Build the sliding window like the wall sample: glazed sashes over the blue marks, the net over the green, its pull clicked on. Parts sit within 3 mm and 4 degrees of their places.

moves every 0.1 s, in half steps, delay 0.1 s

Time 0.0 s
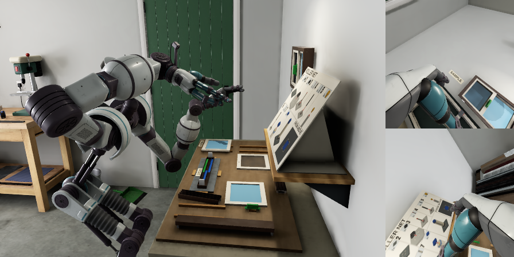C516 R523539514592536512503524403119t521486652i530630654m506630655e402538450 L560570669578491438445536425119t521513652i530370654m506370654e458689709

hold
R500496500 L500496500e503500490
R498488500e485474506 L500486500e508498471
R498476500e475454512 L498474500e508490458
R496464501e474442514 L496464501e508480456
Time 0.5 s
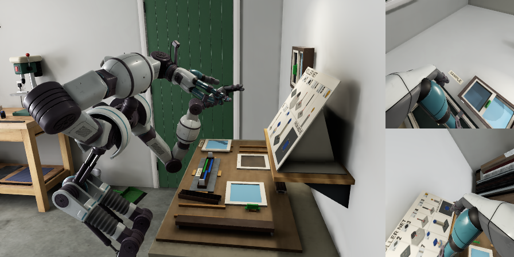C516 R522536514593536512503524403119t521486652i530630654m506630655e400533451 L560567669578491438445536425119t521513652i530370654m506370654e460688704

R496456501e476436514 L498456500e510470458
R498448500e476432516 L500448500500500498500e516464459
R500450500500500500500e478436515 L500450500e515462465
R500456502e484444512 L500458500e508464473
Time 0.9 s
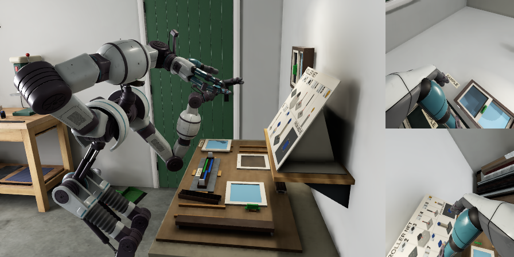C516 R522525514593536512503524403119t521486652i530630654m506630655e395519454 L559556669578490438445536425119t521513652i530370654m506370654e463680696

R500458500e485446510 L500458500e507464477
R500458500e485446510 L500458500e507462477
R498460500e485448510 L500460500e503462479
R498460500e485448510 L500460500e503462481
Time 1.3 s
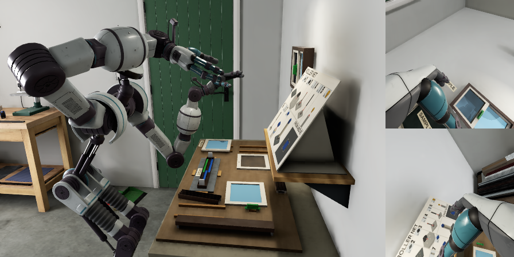C516 R522515514593536512503524403119t521486652i530630654m506630655e391507457 L559546669578490438445536425119t521513652i530370654m506370654e464672691

R500460500500500498500e487448510 L500460500e501462482
R500458500e487446510 L500458500e501460480
R500458500e487444510 L500458500e501458480
R500458500e486442512 L498456500e501458480
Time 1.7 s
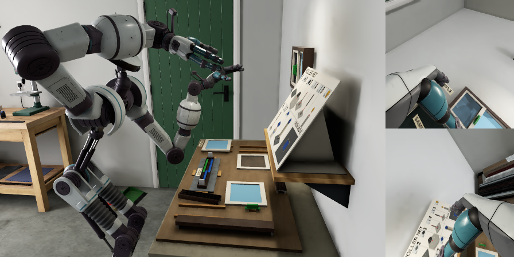C516 R522507514593535512503524403119t521486652i530630654m506630655e389495459 L559538669578490438445536425119t521513652i530370654m506370654e465663687

R498460500e486442512 L498458500e499458480
R498456500e486442512 L500456500e499458480
R500456500e486440512 L500458500e497458480
R500458500e486438514 L500458500e495458479
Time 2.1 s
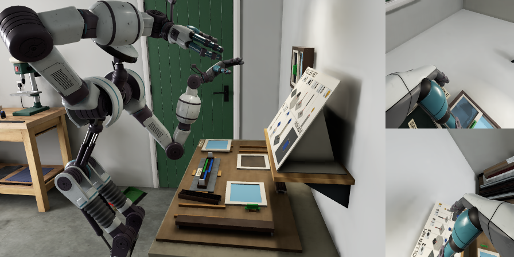C516 R522497514593535512503524403119t521486652i530630654m506630655e385483461 L559528669578490438445536425119t521513652i530370654m506370654e465654683

R500460500e486436516 L500460500e492458475
R500464500e486434516 L500464500e488458473
R502474500500500502500e490436516 L502474500e478464473
R504486499e494448513 L504486499e478474475
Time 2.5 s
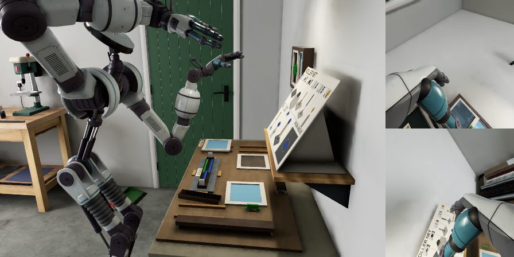C516 R522490514593535512503524403119t521486652i530630654m506630655e383469465 L559521669578490438445536425119t521513652i530370654m506370654e462645677

R506498499500500502500e497468510 L504500499500500502500e487490478
Re499490506 L504506499e498500486
R502500500
hold
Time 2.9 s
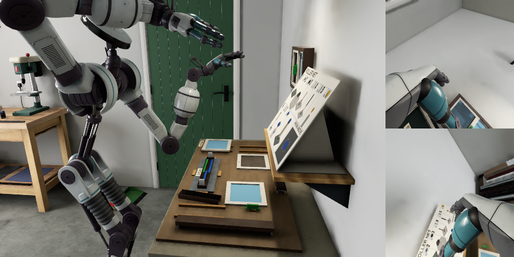C516 R523490514592537512503524403119t521486652i530630654m506630655e382465466 L560522669578491438444536425119t521513652i530370654m506370654e460644674

R498494500
hold
B500499500
B499496500
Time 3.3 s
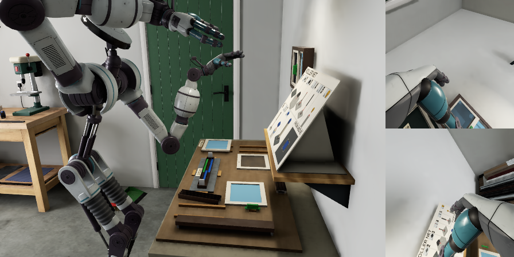C516 R523490514592536512503524403119t521486652i530630654m506630655e382465466 L560521669578491438444536425119t521513652i530370654m506370654e460644674

B498492499
B497488499
B496484498
B495481498
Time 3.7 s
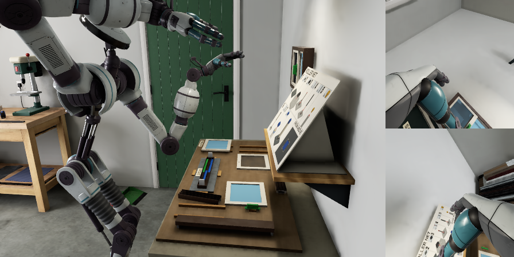C516 R521490509592536511502524403119t521486652i530630654m506630655e380465462 L558521664578491438444536425119t521513652i530370654m506370654e458644669

B494478498
B494475498
B493472498
B492470498
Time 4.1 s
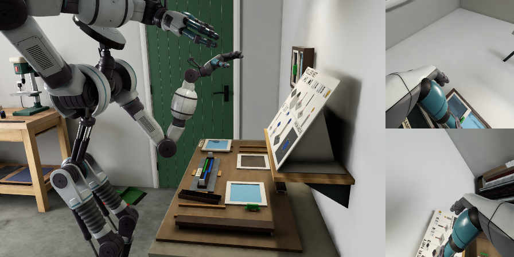C516 R516490498593536511502524403119t521486652i530630654m506630655e375465451 L555521652577491437444536425119t521513652i530370654m506370654e455644658

B492468497
L498498498 B492466497
B491464497
B490463497
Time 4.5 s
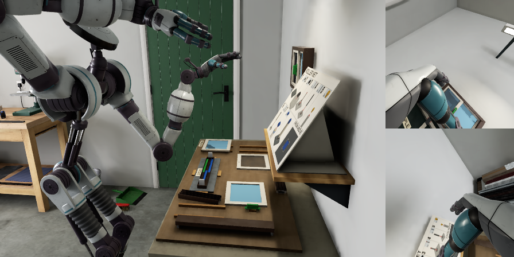C516 R510490482593536510501524403119t521486652i530630654m506630655e368465437 L550521637577491437443536426119t521513652i530370654m506370654e450644643

B490462496
B490462496
B490462497
B491461497
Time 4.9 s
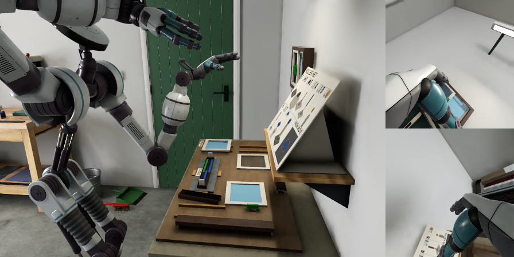C516 R502490464593536509500524403119t521486652i530630654m506630655e360465421 L543521618576491436442536427119t521513652i530370654m506370654e444644627

B491462497
B491463497
B491464497
B491465497
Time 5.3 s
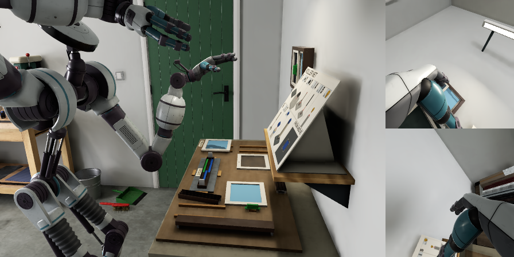C516 R495490447593536508499524403119t521486652i530630654m506630655e353465405 L538521601576491435442536427119t521513652i530370654m506370654e438644610

B491467497
B492470497
B493472497
B494475498
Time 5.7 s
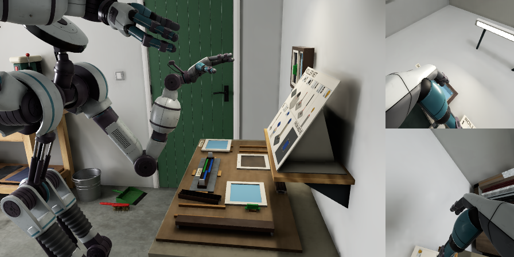C516 R488490433593536507498524403119t521486652i530630654m506630655e346465393 L532521586575491434441536428119t521513652i530370654m506370654e433644597

B494478498
B495481498
B496484498
B497488499
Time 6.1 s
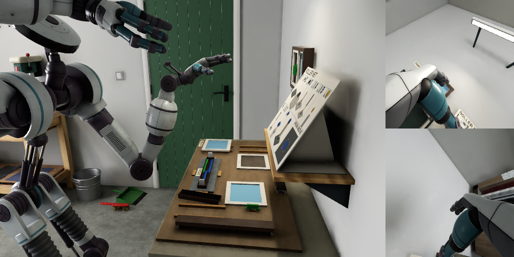C516 R484490424593536507498524403119t521486652i530630654m506630655e341465385 L529521577575491434441536428119t521513652i530370654m506370654e430644588

B498491500
B499495500
hold
hold
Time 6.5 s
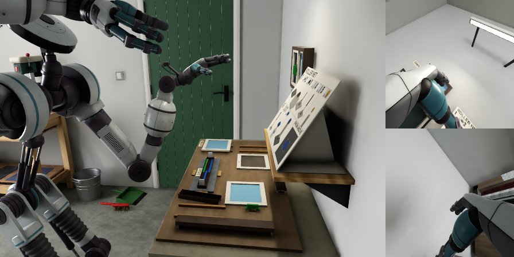C516 R483490422593536507498524403119t521486652i530630654m506630655e340465382 L528521575575491434441536428119t521513652i530370654m506370654e429644585

hold
hold
hold
R498502500 L510516499507502503500t500499500i500501500m500501500e492500544
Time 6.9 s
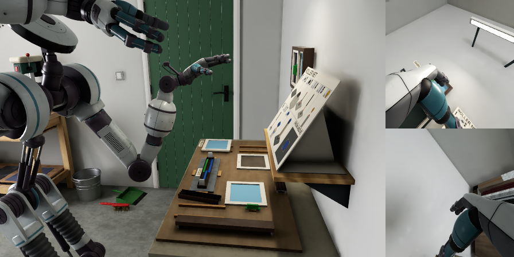C516 R483490422593536507498524403119t521486652i530630654m506630655e340465382 L528521575574491434441536428119t521513652i530370654m506370654e429644586

R497502505500502500500 L524534501511506507500t500496501i500504501m500504500e484500575
R493502509 L539554505518510510500t500493501i500507501m500508500e481498590
R493502511500502500500 L547570505524514513500t500491501i500509501m500510500e479492596
L555580500529514516500t500490500i500510500m500511500e482484602
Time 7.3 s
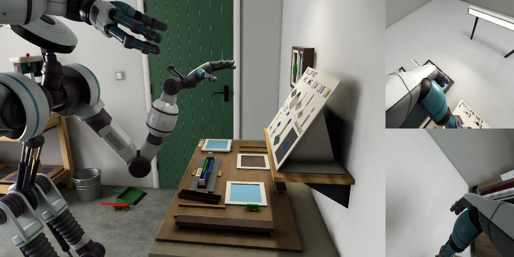C516 R482490423593536506496524403119t521486652i530630654m506630655e340464383 L536532575570505429433540437108t522506653i530378655m506377654e425643604

R498500500 L558584498531514518500t500489500i500510500m500511500
L562588495531514520500t500489500i500510500m500511500
L562586497531514520500t500489500i500510500m500511500
L564584497531514520500t500489500i500511500m500511500
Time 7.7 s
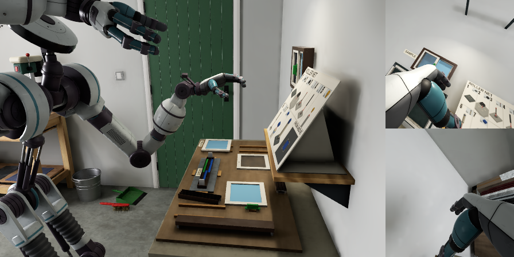C516 R481490423593536506496524403119t521486652i530630654m506630655e340464383 L549552574560530426422543454082t522493653i530391655m506391654e425636623

L566584497531514520500t500496500i500501500m500501500
L566586495531514520500t500484499i500508499m500504499
L566586493531514518500t499500500i500501500m500502500
L565586491531514518500t500499500i500501500m500501500
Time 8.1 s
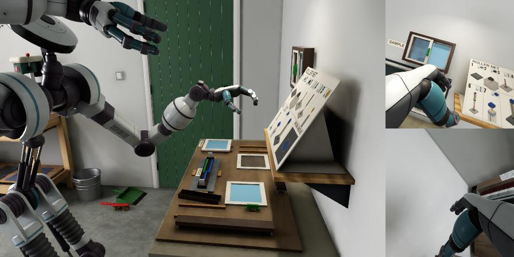C516 R481490424593536505496524403119t521486652i530630654m506630655e340464383 L562571573547554430412540472062t522481653i530399654m506397654e430626635

L565584491531514520500i500499500m500502500
L565584487531514520500t500501500i500501500
L564586485531514518500m500502500
L562588479531516518500
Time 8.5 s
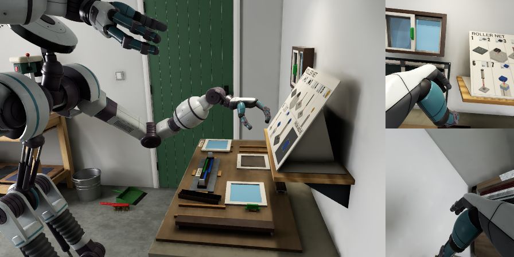C516 R481490423593536505496524403119t521486652i530630654m506630655e340464383 L577593570528577442405529493066t521485653i530399655m506399654e441616637

L559586477531514518500
L555586474533514516500
L552590468533514516500
R500500500 L548590465533512516500
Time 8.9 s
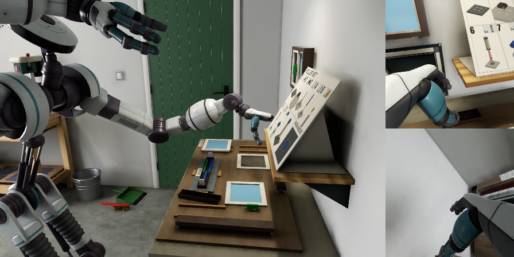C516 R481490423593536505496524403119t521486652i530630654m506630655e340464383 L587611566514589457402518507065t521485653i530399655m506399654e453608629

L541586462532510514500
L531576463530508510500
L523562466525508508500
L515546476519506505500
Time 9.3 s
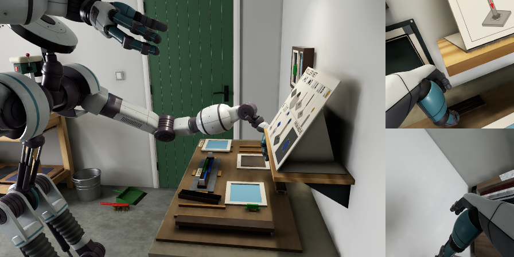C516 R482490423593536505496524403119t521486652i530630654m506630655e340463383 L594628559502597476402506517065t521485653i530399655m506399654e462603617

L510530482513502504500
L505518491508500501500
hold
hold
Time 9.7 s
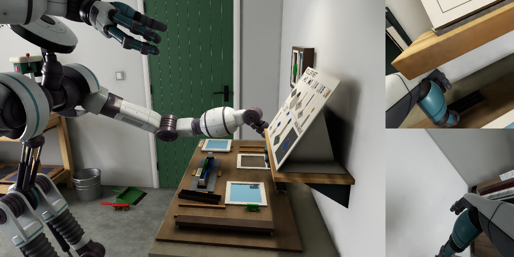C516 R482490423593536505496524403119t521486652i530630654m506630655e340464383 L595633557500598482402504518065t521485653i530399655m506399654e465602613

L500500500
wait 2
L500516500
L502534502
L501546504
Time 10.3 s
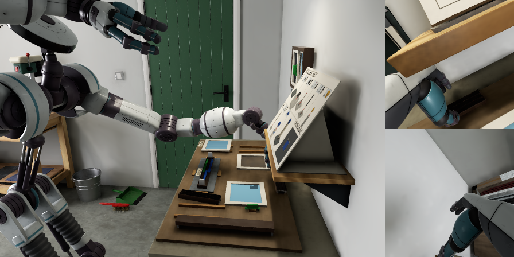C516 R481490423593536506496524403119t521486652i530630654m506630655e340464383 L595636558500598482402504518065t521485653i530399655m506399654e464603612

L503546504
L502544502500498500500
L500538498
L499532494500500500500
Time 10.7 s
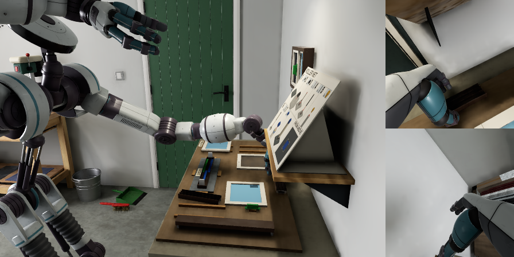C516 R482490424593536505496524403119t521486652i530630654m506630655e340464383 L596646558500598482402504518065t521485653i530399655m506399654e463606611

L499528494
L499516496
hold
hold
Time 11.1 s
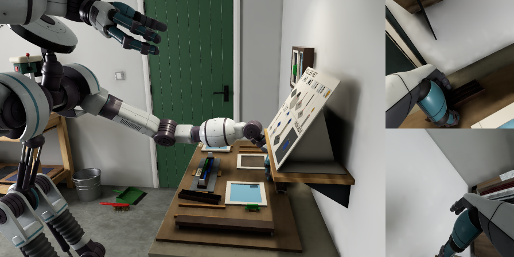C516 R482490423593536506496524403119t521486652i530630654m506630655e340464383 L595650557500598482402504518065t521485653i530399655m506399654e462607610

hold
L500500500
Lt500497500i500503500m500503500
Lt500493500i500507500m500507500
Lt500490500i500510500m500510500
Lt500489500i500511500m500511500
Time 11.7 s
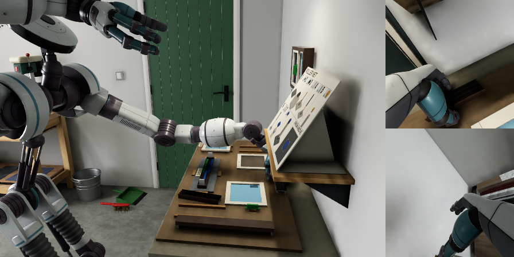C516 R482490423593536506496524403119t521486652i530630654m506630655e340464383 L595650557500598482402504518057t521481653i530403655m506404654e462607610

Lt500490500i500511500m500510500
Lt500492500i500506500m500505500
Lt500502500i500501500m500499500
Lt501489498i500508498m500503499
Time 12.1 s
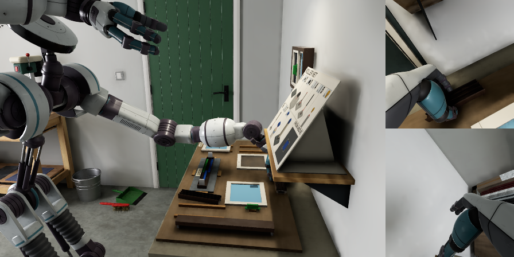C516 R482490423593536506496524403119t521486652i530630654m506630655e340464383 L595649557500598482402504518040t521473653i530413655m506412654e462607610

Lt502475493i500517495m500508497
Lt503465489i500523493m500512496
hold
Lt504465489i499525493m500513496
Lt504466489
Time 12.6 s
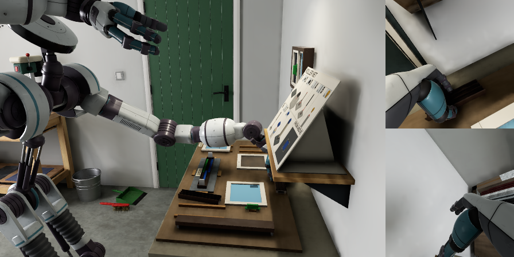C516 R482490423593536506496524403119t521486652i530630654m506630655e340464383 L595650557500598482402504518037t521471653i530414654m506413654e462607610

Lt503468490i499523493
Lt503470491i500521494m501510497
L500490500t502475493i500518495m501509497
L500472500t502477494i500516496m501508498
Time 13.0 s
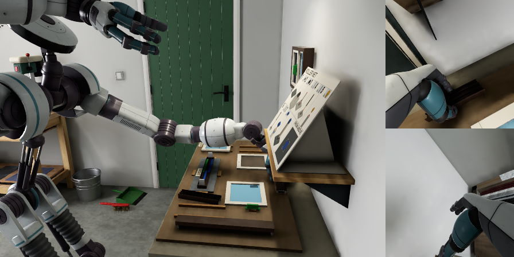C516 R482490423593536506496524403119t521486652i530630654m506630655e340464383 L595649557500598482402503518037t521471653i529414655m506414654e462607610

R494498499500496498500 L496458501500500498500t502479495i500515496m500507498
R484492498499488494500 L488456502499500496500t502480495
R471488496499480490500 L476466501497500494500i500514496
R461484494498472486500 L470476500497500490500e471518540
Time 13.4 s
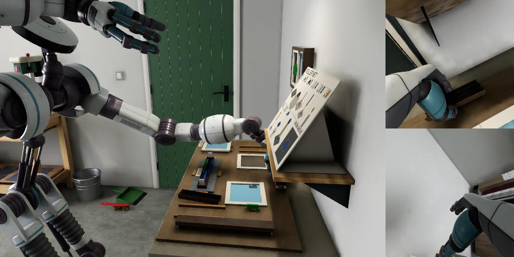C516 R480489424593534511503524403119t521486652i530630654m506630655e335472377 L594641557502598482402506518037t521472653i530414655m506414654e461607614

R455482494497468482500 L465488499496500488500t502478495i500515496
R457480496497466482500 L464492501494500489500t503475494i500517496m500509498
R462480499497466482500 L466492501494500489500t503473493i500518495
R466482503495468480500 L468494505497500490500
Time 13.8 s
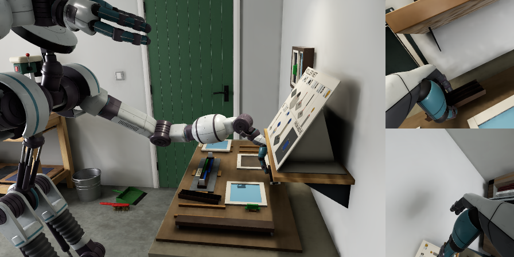C516 R470484424592523533528520406119t521486652i530630654m506630655e328504362 L587638557511597479403515517037t521472653i530414655m506414654e453613622

R469482507495468480500 L468494505497500490500t503475493i499517495
R471482508495468480500 L469492507496500488500t503476494i499516496
R473482512495468480500 L469492508498500488500
R476482514495468480500 L467492509498500488500
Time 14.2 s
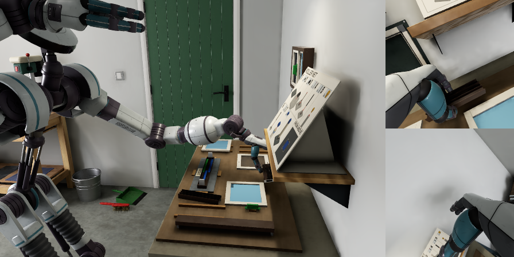C516 R463480426584512553552511415119t521486652i530630654m506630655e337540355 L580636558520595477404524517037t522472653i529414655m505414655e445618629

R479482519493468481500 L467490511498500488500t502477494m501507497
R483484525491470479500 L467490513500500488500
R486482532491470479500 L470488514502502488500t501478495i500515496
R491484536491470479500 L468492517502502488500t502476494i500516496
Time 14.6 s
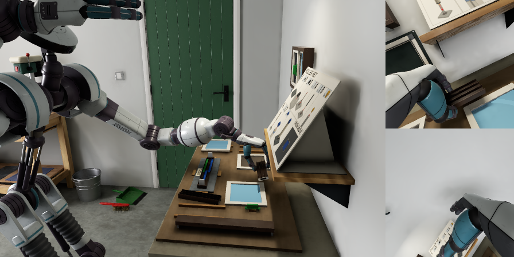C516 R458476432571505571571497430119t521486652i530630654m506630655e346560355 L574634561529593477407533517037t522472653i529414655m506414654e436621635

R496486543491470479500 L468490519504500487500
R505492552489470479500 L471490522506500487500t502475494i500517496m500508498
R513494563487472478500 L473486526508500487500
R519496574485474478500 L472490530510500488500
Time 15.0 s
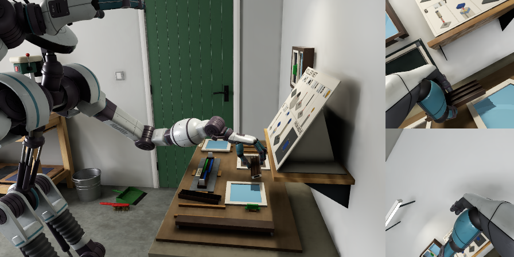C516 R457473442554502584583479448119t521486652i530630654m506630655e349561356 L567631565538590481411541519037t522472653i530415655m506414654e428623641

R520500572485478482500 L476488530511500490500
R516502552488484490500e475418494 L485490520507500493500t502477495i499515496
R511504533493492493500e506470497 L490496514505500495500
R514506524495494495500e540510500 L493498509506500497500
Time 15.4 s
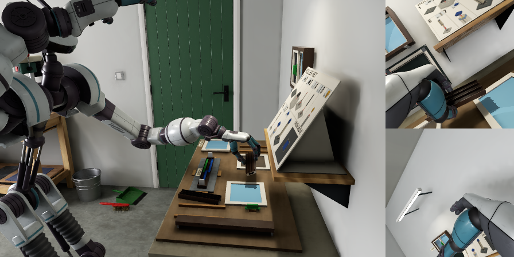C516 R460473457541506591586464463119t521486652i530630654m506630655e346547354 L563629572545588487414547521037t521472653i529415655m506414654e424622646

R516506524495494495500e557526502 L495498507506500497500t502478495i500514496m500507498
R514504528495494495500e561530503 L493498509506500497500t502479495
R510504531493494495500 L492498511504500497500m500506498
R514504544491492493500 L490490518505498495500
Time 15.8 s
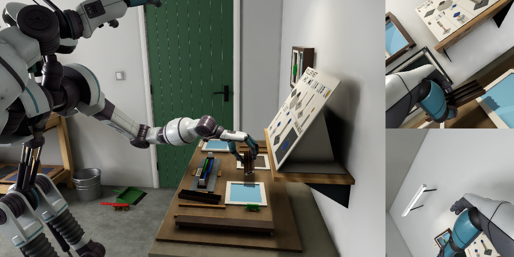C516 R463474463537508593586459469119t521486652i530630654m506630655e359553355 L562629574547588491415548523037t521472653i530415655m506414654e422622648

R526514571486490490500 L486490526513498494500t502478495m501507498
R539522591480488487500 L482490533517498492500
R544526599478488487500 L485490535519498493500
R542528599478488489500 L485492535520496495500
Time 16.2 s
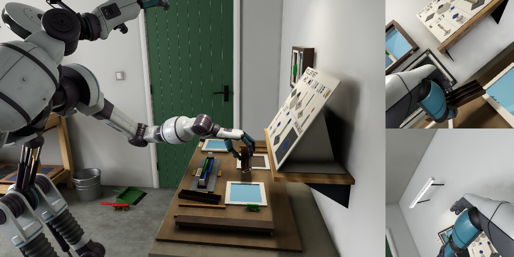C516 R469478478531516594584450481119t521486652i530630654m506630655e387561362 L559627579551586500417549527037t521472653i530415655m506414654e418621652

R538528598480490489500 L482488533520496495500
R536532594480492489500 L480490529518496495500
R536534594478494489500 L482490529520496495500e489484520
R536536594478496489500 L484490531520496497500e493482519
